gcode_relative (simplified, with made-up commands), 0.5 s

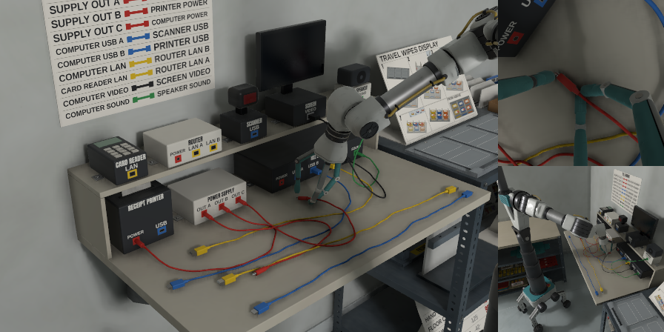R 491 -503 866, 29 -8 -95, -92 24 -30, 26, tips 0 -45 199, 5 3 200, -6 3 200. Base. Camera 107 860 1621, 35 -84 -42, -93 -38 -1

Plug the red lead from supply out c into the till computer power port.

G91 G1 X0.1 Y0.1 Z-0.2 A0.5 B1.4 C0.1 S25.0
